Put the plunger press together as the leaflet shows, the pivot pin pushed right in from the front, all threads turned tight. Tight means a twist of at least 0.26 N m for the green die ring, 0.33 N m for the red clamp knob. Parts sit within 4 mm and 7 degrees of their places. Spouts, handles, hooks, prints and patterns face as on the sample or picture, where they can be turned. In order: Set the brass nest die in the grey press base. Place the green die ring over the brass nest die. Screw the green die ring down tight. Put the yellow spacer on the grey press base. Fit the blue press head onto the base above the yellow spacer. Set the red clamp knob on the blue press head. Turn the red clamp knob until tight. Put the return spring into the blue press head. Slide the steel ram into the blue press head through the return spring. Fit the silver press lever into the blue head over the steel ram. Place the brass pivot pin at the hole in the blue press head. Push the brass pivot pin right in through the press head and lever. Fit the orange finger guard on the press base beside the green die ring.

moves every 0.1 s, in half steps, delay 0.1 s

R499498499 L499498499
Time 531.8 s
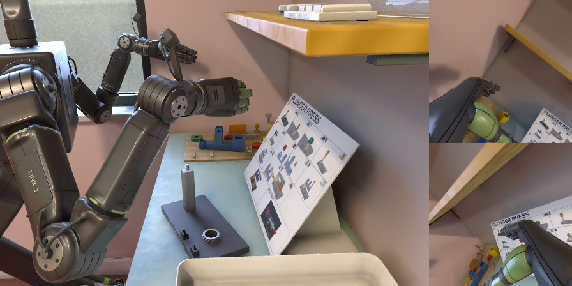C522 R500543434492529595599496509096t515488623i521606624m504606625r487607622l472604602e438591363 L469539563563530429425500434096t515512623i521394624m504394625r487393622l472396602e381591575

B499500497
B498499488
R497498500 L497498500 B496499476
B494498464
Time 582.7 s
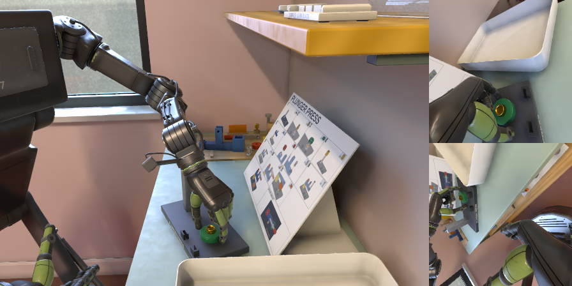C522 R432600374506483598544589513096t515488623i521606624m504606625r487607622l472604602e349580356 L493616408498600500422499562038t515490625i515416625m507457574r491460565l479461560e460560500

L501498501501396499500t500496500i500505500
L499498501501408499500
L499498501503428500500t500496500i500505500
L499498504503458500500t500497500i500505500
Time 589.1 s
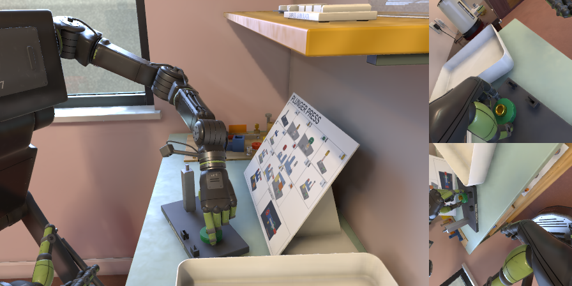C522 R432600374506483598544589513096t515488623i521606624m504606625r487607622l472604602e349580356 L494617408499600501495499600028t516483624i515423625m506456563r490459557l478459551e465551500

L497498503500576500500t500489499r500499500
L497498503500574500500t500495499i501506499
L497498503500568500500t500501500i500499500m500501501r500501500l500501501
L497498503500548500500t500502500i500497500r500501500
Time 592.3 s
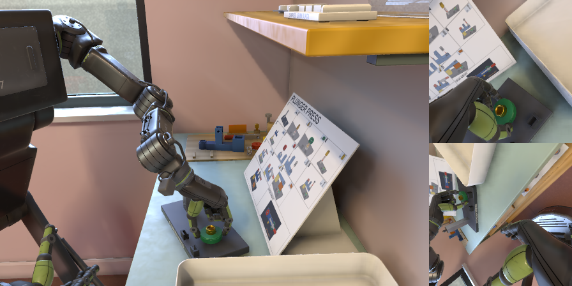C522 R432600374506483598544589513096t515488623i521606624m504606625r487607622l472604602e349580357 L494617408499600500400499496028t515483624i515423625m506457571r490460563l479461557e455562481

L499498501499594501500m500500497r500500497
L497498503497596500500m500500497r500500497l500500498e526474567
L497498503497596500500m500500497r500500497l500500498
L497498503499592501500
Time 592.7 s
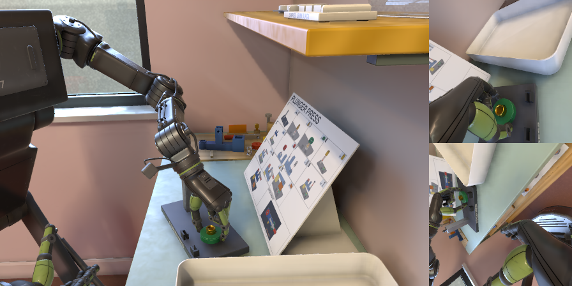C522 R432600374506483598544589513096t515488623i521606624m504606625r487607622l472604602e349580356 L493617408499600500421499562028t515482624i514423625m506457568r490460560l479460554e461558497

L497498503500580500500m500500497r500499498l500499498
L500498503500572500500
L500498503499568501500e514474489
L500498503497566500500i502514498m500499498r499499499l500499499
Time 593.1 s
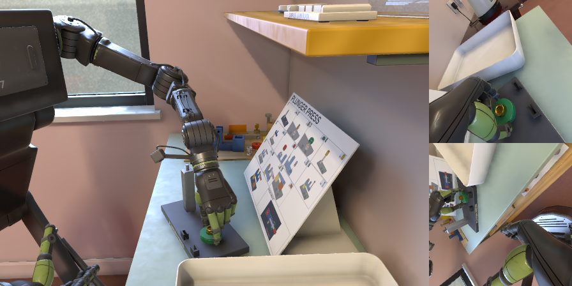C522 R432600374506483598544589513096t515488623i521606624m504606625r487607622l472604602e349580356 L493617408498600501469499595028t515482624i514423625m506457565r491459558l479459552e465551502

L500498503500564500500
L499498501500568500500
L497498503500574500500r500499499
L497498503500576500500t500491499i501510499
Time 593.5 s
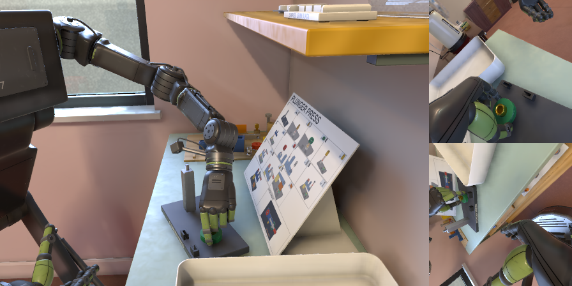C522 R432600374506483598544589513096t515488623i521606624m504606625r487607622l472604602e349580356 L494617408498600500518500598028t515482624i515423625m506456563r490459557l478458551e465550496

L497498503500568500500t500498500i500503500
L497498503500558500500t500501500i500499500r500501501
L497498503499538499500t500503500i500496500
L497498503499516499500t500505500i500495500m500500501l500500501
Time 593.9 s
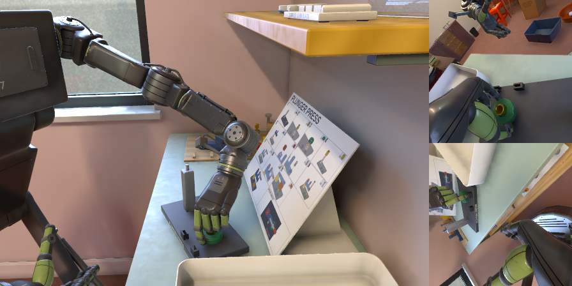C522 R432600374506483598544589513096t515488623i521606624m504606625r487607622l472604602e349580356 L493617408498600500561501579031t516485624i515422626m506456563r490459557l478458551e462548477

L500498506501492499500t499506500i500495500m500501505r500502503l500500503
L500496506501468499500m500500506r500501506l500501503
L500498506500452500500t500502500m500500506l501503504e519514579
L499498504500438500500m500500506l501502504
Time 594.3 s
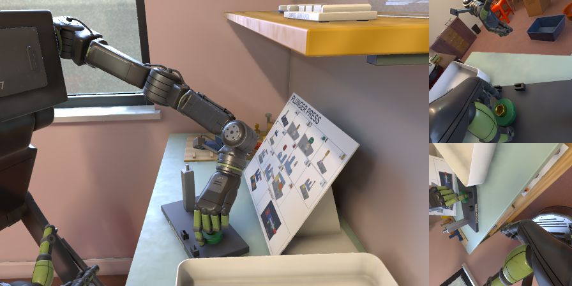C522 R432600374506483598544589513096t515488623i521606624m504606625r487607622l472604602e349580356 L494617408499600501551500586039t515491624i515417626m506456568r490460561l478459554e463549480

L499498501500426500500m500501505r500500502l500501504
L499498501499424499500r500500502
L496498501497428500500m500500502r500500502l500500502
L494496500499432501500e497508534
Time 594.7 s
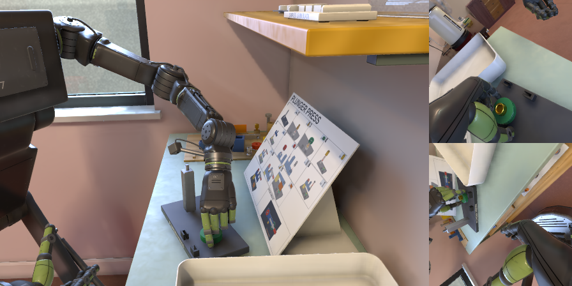C522 R432600374506483598544589513096t515488623i521606624m504606625r487607622l472604602e349580356 L494617408499600501501499600039t515490624i515417626m506457574r490460564l478461559e466549497

L496498501499432501500r500500501
L499498501499430501500
L500498500500428500500
L501498501500422500500
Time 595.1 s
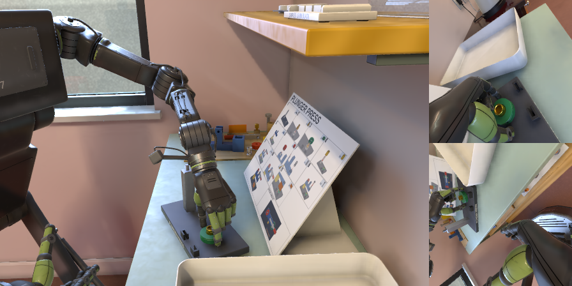C522 R432600374506483598544589513096t515488623i521606624m504606625r487607622l472604602e349580356 L493617408498600500452499587039t515490624i515417626m506457574r490460566l478461559e465551502

L501498501500410500500
L500496500501400499500
L500496500501396499500
L500498500501400499500t500495500i500505500
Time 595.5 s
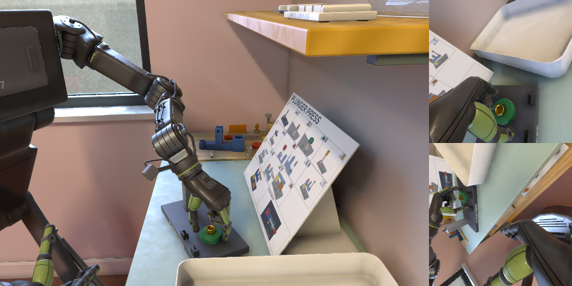C522 R432600374506483598544589513096t515488623i521606624m504606625r487607622l472604602e349580356 L493617408498600500407498538039t515490624i515417626m506457574r490460566l478461559e460559496

L500500503501414499500
L499498504503438500500e481500437
L497498506501468501500t500496500i500505500
L497498503i500505500
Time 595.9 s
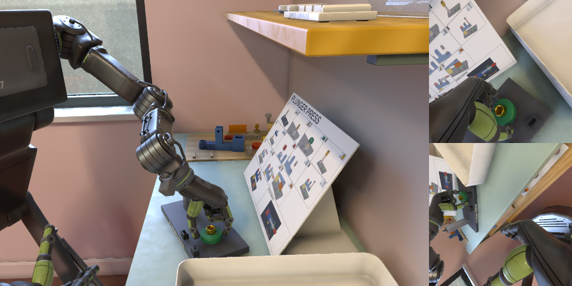C522 R432600374506483598544589513096t515488623i521606624m504606625r487607622l472604602e349580356 L494617408499600500401499483032t515486624i515421626m506457574r490460566l478461559e455562481

Lt500497500i500501500
Lt500499500i500503500
L499498501500510500500t500493499i501510498m500500499r500499499l500500499
L499500501500534500500t501484497i502519496m500500497r500500497l501500497
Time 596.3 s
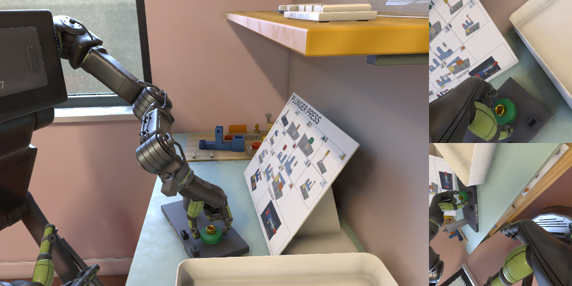C522 R432600374506483598544589513096t515488623i521606624m504606625r487607622l472604602e349580356 L493617408498600500402498482030t515484624i515422626m506457574r490460566l478461559e454562480

L500500503500558500500t502475494i504527493
L499500501500578500500m500500497r500500497e524488565
L497500503500590500500t502474494i503527493m500500497r500500497l501499498
L497500503497594500500m500500497l501500498
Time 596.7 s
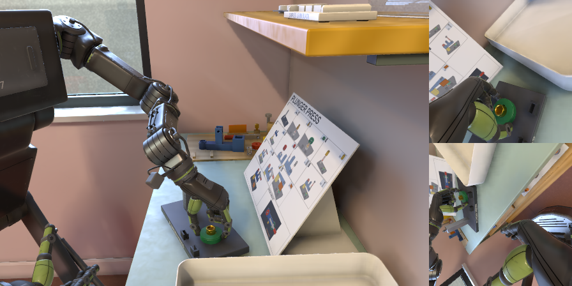C522 R432600374506483598544589513096t515488623i521606624m504606625r487607622l472604602e349580356 L494617408499600501404498529027t515482624i516424625m506456571r490460562l479461556e458561490

L499500501497592500500t502475494m500500497r500500497l500500498e525468554
L497500503499588501500m500500497l500500498
L499502504500582500500m500500497r500499497l500500498
L499502504500572500500
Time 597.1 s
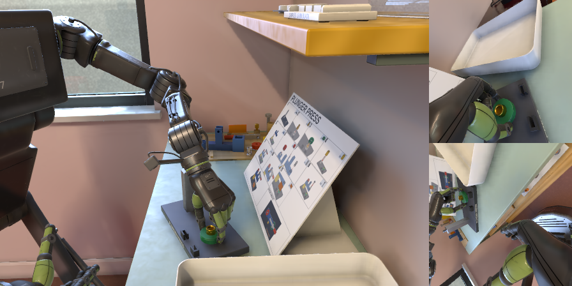C522 R432600374506483598544589513096t515488623i521606624m504606625r487607622l472604602e349580356 L493617408498600501444499583027t515482624i514424625m506456567r490460559l479460554e463555501

L497502503500566500500m500500497l500499498
L500502503500564500500
L499502504499564501500t501475494m500499498r499499499
L497502503499560501500
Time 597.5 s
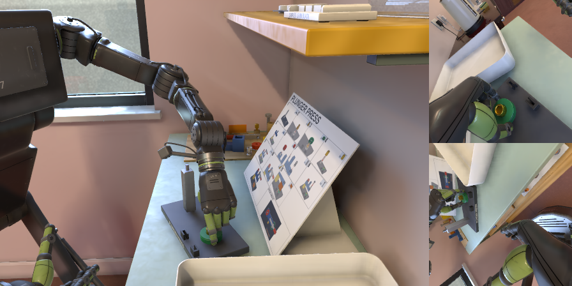C522 R432600374506483598544589513096t515488623i521606624m504606625r487607622l472604602e349580356 L494617408499600500490499600027t516482624i514424625m506456564r490459557l479460552e466550500

L497502503500540500500
L497502503500516500500t500475494r500499499l500499499
hold
hold
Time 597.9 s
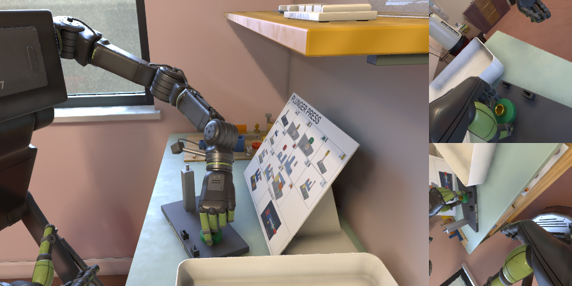C522 R432600374506483598544589513096t515488623i521606624m504606625r487607622l472604602e349580356 L493617408499600499514501599028t516482624i514424625m506455563r490458556l478459551e465551496

L497502503501528501500
L499502504503556500500
L499502504501564501500
L499502504501560501500
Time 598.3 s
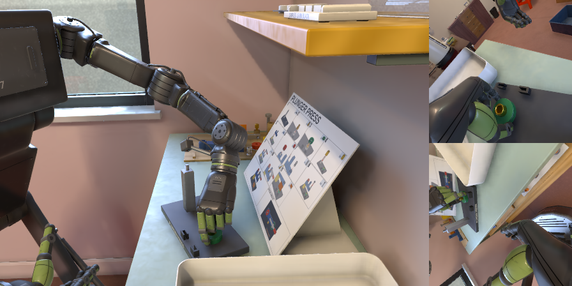C522 R432600374506483598544589513096t515488623i521606624m504606625r487607622l472604602e349580356 L494617408499600500539500592028t517482624i514424625m506455563r490458556l478458551e464551490

L496502504500546500500t497475494r500499500
L496500504500524500500
hold
Lt494475494
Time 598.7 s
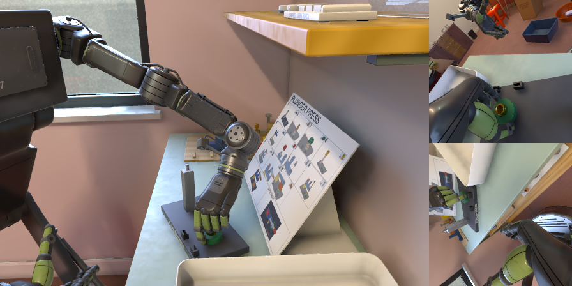C522 R432600374506483598544589513096t515488623i521606624m504606625r487607622l472604602e349580356 L494617408499600499561501579028t519482624i514424625m506455563r490457556l478458551e461548475

hold
Lt496487498i502514498
L496498504501504501500t501500500i500501500
L496496504t500502500i500498500
L496496504501504501500t500504500i500496500
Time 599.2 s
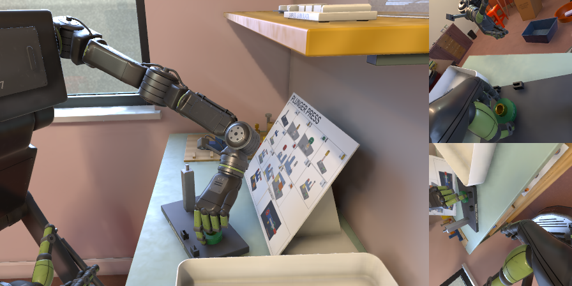C522 R432600374506483598544589513096t515488623i521606624m504606625r487607622l472604602e349580356 L494617408499600499561501579029t519483624i513423625m506455563r490457556l478458551e461547474

L496498504500490500500t498507500i500493500m500501503r500501502l500501501
L496498504501468499500t497506500i501494500m500500506r500500504l501502505e517512564
L498498507501448499500t496503500i501497500m500501507r500501504l500501504
L497498506500432500500i501500500m500500506r500503504l500501503
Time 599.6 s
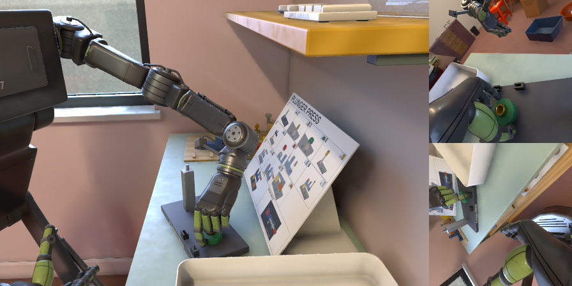C522 R432600374506482598544589513096t515488623i521606624m504606625r487607622l472604602e349580356 L494617408499600501553500585038t518489624i514416625m506456566r490458558l478460552e463548480

L497498503497422500500m500500505r500502504l500501504
L496496501497424500500r500502504l501501504
L494496500499430501500m500500502r500500502l501500504
L496496499499430501500m500500501r500500502e494516528
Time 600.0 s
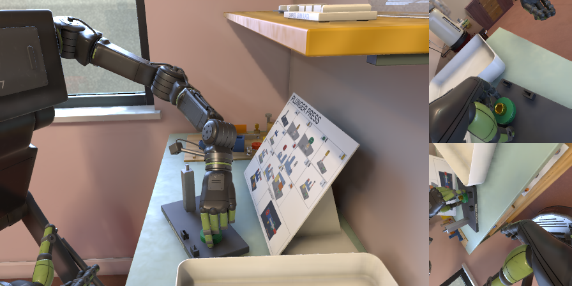C522 R432600374506483598544589513096t515488623i521606624m504606625r487607622l472604602e349580356 L494617409499600501503499600039t515490624i515416625m506456573r490460563l478461558e465550498

L496498499499430501500e479544518
L499498501499430501500t500495500i501506500r500500502e469558505
L501496501499434499500
L501498501500444497500i500505500
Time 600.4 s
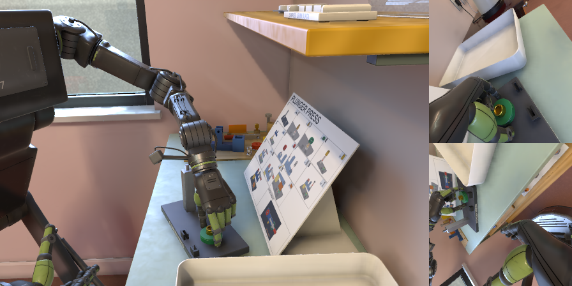C522 R432600374506483598544589513096t515488623i521606624m504606625r487607622l472604602e349580356 L493617408498600500453499588037t515489624i515417625m506456574r490460565l479461560e462557502

L501498501501466499500t500496500i500500501
L501498501500488500500i500499500
Lt500497500
Lt500498500i500504500
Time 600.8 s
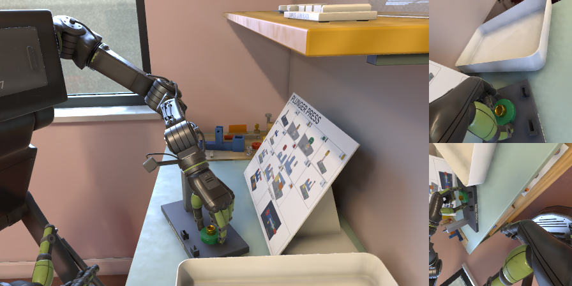C522 R432600374506483598544589513096t515488623i521606624m504606625r487607622l472604602e349580356 L493617408499600500431499572031t515485624i515420626m506456574r490460566l479461560e459561501

Lt500493499i500509499m500500498r500499498l500500498
Lt500489498i501513498m500500497r500500497
L499500501500518500500t501481496i502519496m500500497l501500497
L497500503500546500500t502475495i503523495m500500497r500500497
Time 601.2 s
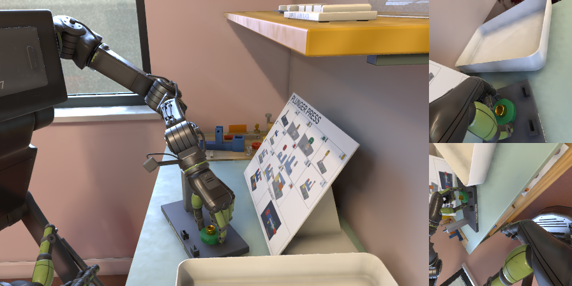C522 R432600374506483598544589513096t515488623i521606624m504606625r487607622l472604602e349580356 L494617408499600500431499573029t515484624i515423625m506456572r490460565l479461558e459561501

L497500503500566500500t501475495i503523495m500500497r500500497l501499497
L497502503500570500500t498474494i504526494m500500497r500500497
L497500503500552500500t495475494m500500497r500500497l500500498
L497500503500526500500t493475494m500500497r500500497l500500498
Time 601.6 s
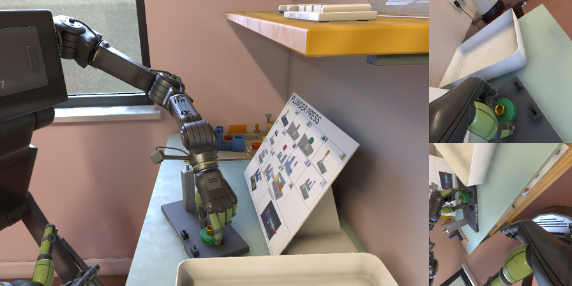C522 R432600374506483598544589513096t515488623i521606624m504606625r487607622l472604602e349580356 L494617408499600500466499594027t521482624i514423625m506456568r490460561l479460555e463556502

hold
Lt491475493i504526493m500500497r500499498l500499498
hold
L501502504500518500500
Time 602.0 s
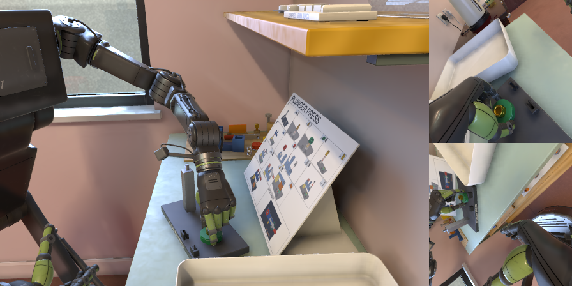C522 R432600374506483598544589513096t515488623i521606624m504606625r487607622l472604602e349580356 L493617408499600500477499597026t521481624i515424625m506456565r491460558l479460553e463555501

L503502506500546500500t491475493i504527493m500499499r499499499l500499499
L506502506501566499500
L506502506501572499500
L510500504499554499500t487477494r500499499
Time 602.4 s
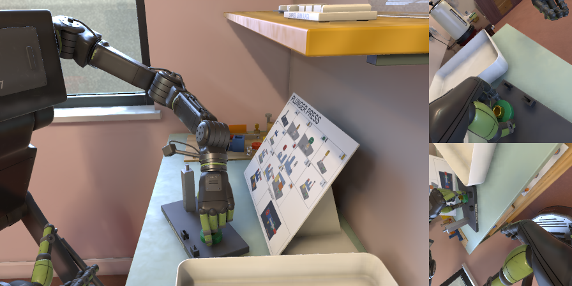C522 R431600374506483598544589513096t515488623i521606624m504606625r487607622l472604602e349580356 L492617408498600501505499600024t523480624i515426625m506455563r490459557l478458552e463554497

L513498504
L513498504499508499500t494479494i502520494r500499499
hold
hold
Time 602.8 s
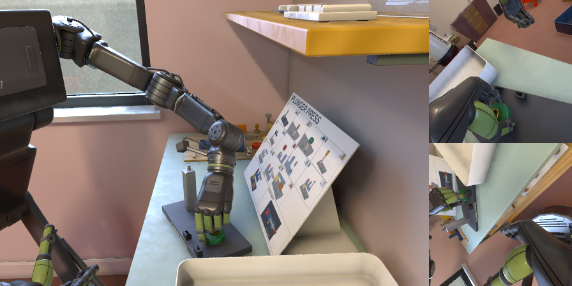C522 R432600374506483598544589513096t515488623i521606624m504606625r487607622l472604602e349580356 L492617408498600500529500596020t523477623i516430625m506455563r490458556l478458551e463554491

L510498504500502497500
L513498504500514497500
L515498504500528497500
L517498503501534499500
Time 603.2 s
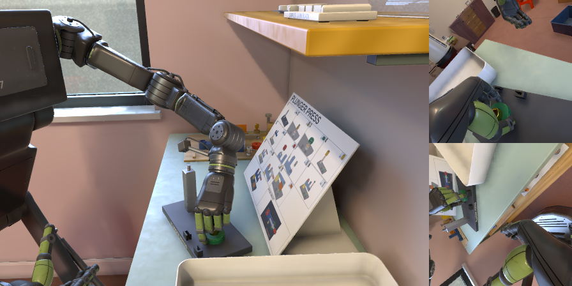C522 R432600374506483598544589513096t515488623i521606624m504606625r487607622l472604602e349580356 L492617408498600500534500594019t526476623i516429625m506455563r490458556l478458551e463553489

L516498502500534500500
L513496502499522499500t488483496i503520494r500499500
Lt490480495i503523493
L510496502
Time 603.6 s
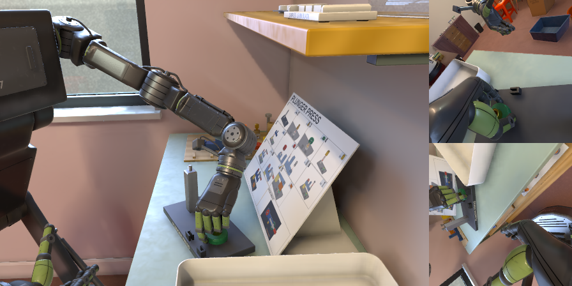C522 R432600374506483598544589513096t515488623i521606624m504606625r487607622l472604602e349580356 L494618408498600500553501585014t529472622i516431624m506455563r490458556l478458551e461550478

hold
Lt490481495i503522493
hold
L508496500t493482495i502521494
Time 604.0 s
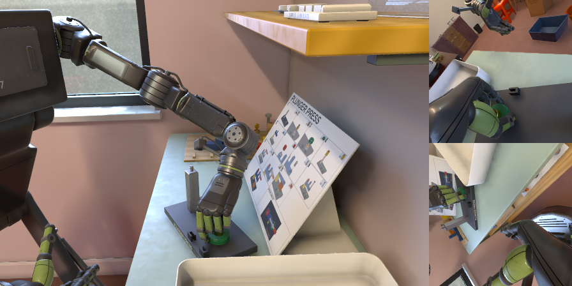C522 R432600374506483598544589513096t515488623i521606624m504606625r487607622l472604602e349580356 L494618408498600500554501584012t528471622i516433624m506455563r490457556l478458551e461550477

L518494499501502499500t492493499i500510498m500501503r500501502l500500501
L523492498500504497500t491510502i498493501m500502507r500502507l501502503
L518492499500502497500t489519502i499485501m500500508r500502508l501502505
L514494500500496497500t489521501i499484500m500500506l500501504
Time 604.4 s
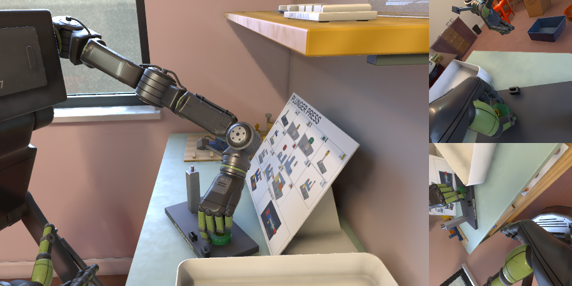C522 R431600374506483598544589513096t515488623i521606624m504606625r487607622l472604602e349580356 L496617408498600500555501583013t530472623i516431625m506456566r490458559l478459553e460547471

L504496501500482500500t487516499i499487499m500500505r500501504l500501503
L497498506500470500500t491507499i500496499r500500502
L496496507500466500500t496500500i500501500m500500502l500500502
L496496504500456500500t500497500l500500502
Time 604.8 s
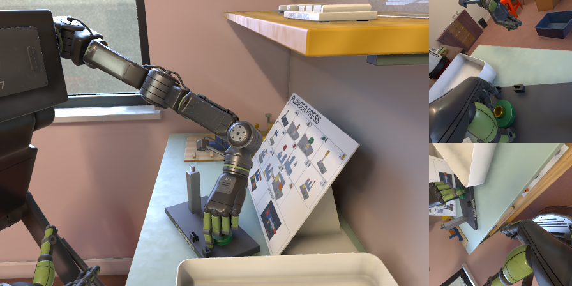C522 R432601374506483598544589513096t515488623i521606624m504606625r487607622l472604602e349580356 L498617407499600500545500589043t515493624i515414625m506457574r490460565l479461557e462550479

L497498503500440500500e510512571
L497498503500430500500t501498500
L497496500497426500500e496520557
L494498500497424500500e481542538
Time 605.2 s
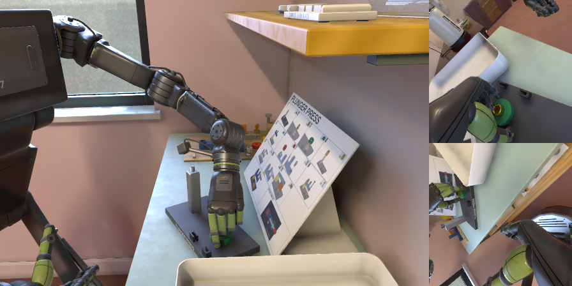C522 R432600374506483598544589513096t515488623i521606624m504606625r487607622l472604602e349580356 L498617408499600501505499600039t515491624i515417625m506457574r490459566l478461559e464552494

L497498500499426501500t500495500i500505500e471550519
L500496500500430500500
L501498501500442500500i500505500
L503498503499468499500t500496500i499500500
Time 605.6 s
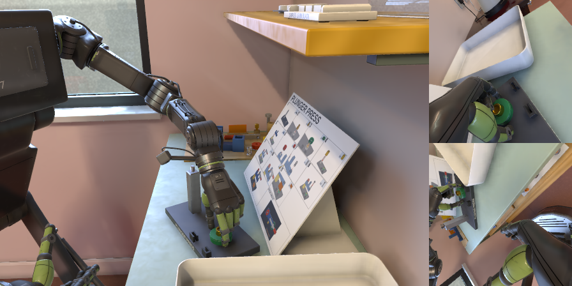C522 R432600374506483598544589513096t515488623i521606624m504606625r487607622l472604602e349580356 L497617407498600500452499588034t515487624i515419625m506457574r490459566l478461559e459561499

L501498504t500496500
Li500499500
Lt500497500
Lt500497500
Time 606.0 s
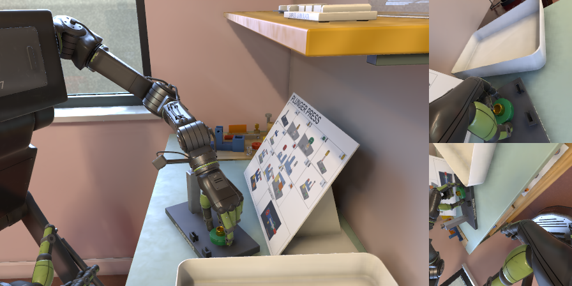C522 R432600374506483598544589513096t515488623i521606624m504606625r487607622l472604602e349580356 L498617407499600499440500580030t515483624i515418625m506457574r490459566l478461559e458563499

Lt500497500
Lt500497500
L500498503500514500500t500499500i500502500
L500500503500532500500t501492499i501511499m500500498r500500499l501500499
L501500501500542500500t501483496i501520497m500500497r500500497l501500497
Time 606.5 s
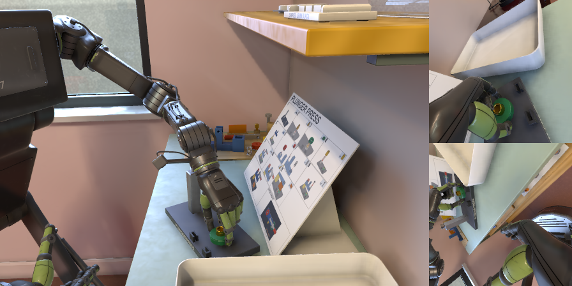C522 R432600374506483598544589513096t515488623i521606624m504606625r487607622l472604602e349580356 L498617408499600500444500583028t515480624i515417625m506457574r490459566l478461559e458562499

L501498501500544500500t501476494i502526495m500500497
L501498501500530500500m500500497r500500497
Lt498474493i504526495m500500497r500500497l500500498
Lt495474493m500500497l500499498
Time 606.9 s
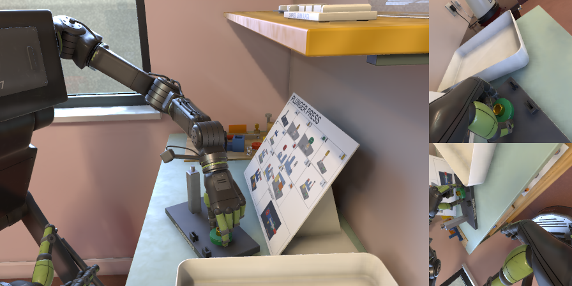C522 R432600374506483598544589513096t515488623i521606624m504606625r487607622l472604602e349580356 L498617407499600500469499595025t520479624i513421625m506456571r490460563l479461556e460559499

Lm500500497r500500497l500499498
L500498503499502499500m500500497r500500497l500499498
L500498503500516500500
L501500501500530500500t494475493m500500497r500499497l500499498
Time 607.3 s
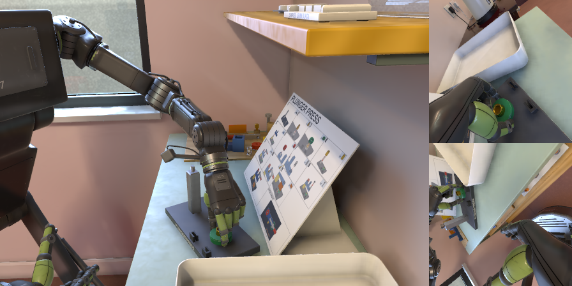C522 R432600374506483598544589513096t515488623i521606624m504606625r487607622l472604602e349580356 L498617407499600500470500595025t520479624i514422625m506456567r490460559l479460554e460559499

L504500501500538500500
L507500502500540500500t491475493m500499498l500499498
L504502501500530500500m500499498r499499499
L508500503t488474492i503522495
